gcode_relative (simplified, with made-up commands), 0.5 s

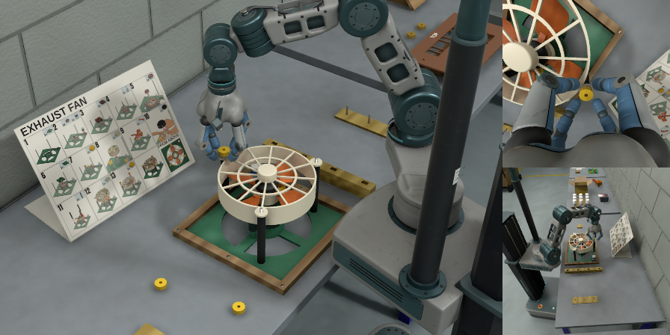R 464 210 968, 0 0 -100, 100 -3 0, 39, tips 0 -29 157, 28 0 157, 0 29 157, -29 0 157. Base. Camera -609 1089 2024, 58 -52 -63, -67 -74 0

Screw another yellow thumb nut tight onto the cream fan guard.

G91 G1 X0.0 Y0.0 Z0.0 A0.1 B-0.1 C63.5 S38.3
